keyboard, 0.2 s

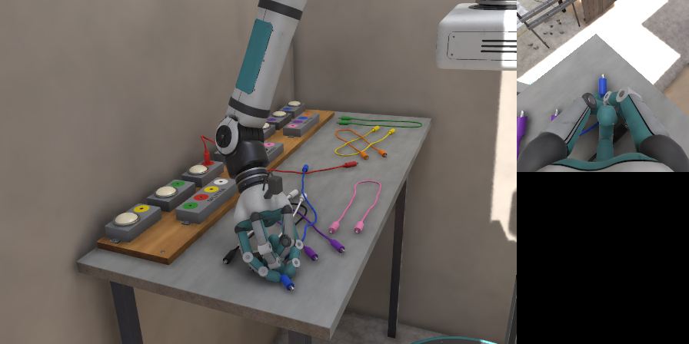R 15 458 675, 25 72 -65, -76 57 33, 19, tips 0 21 114, -5 5 130, 6 9 145, 15 -15 88, -11 -2 144. Base. Camera 473, -2 38 92, 100 5 0

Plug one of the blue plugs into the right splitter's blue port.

> x4 thumb 0 0 -2 middle 1 0 1
